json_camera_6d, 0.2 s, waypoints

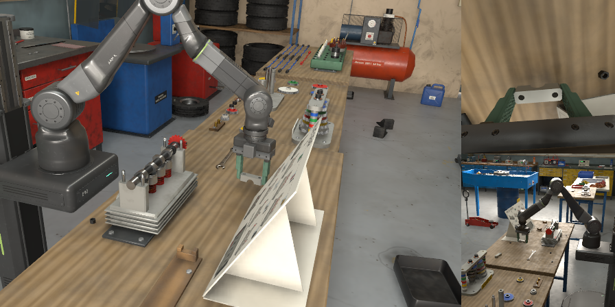R 61 68 1220, -5 92 40, 90 21 -37, 67. Base. Camera 1400, 5 -92 -40
{"arm": {"position": [0.061, 0.068, 1.220], "rotation": [0.424, -0.339, 0.840, 0.904, 0.209, -0.372], "gripper": 0.067}, "base": [0.000, 0.000, 0.000]}

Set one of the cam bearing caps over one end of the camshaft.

{"arm": {"position": [0.038, 0.043, 1.187], "rotation": [0.411, -0.340, 0.846, 0.910, 0.207, -0.359], "gripper": 0.057}, "base": [0.000, 0.000, 0.000]}
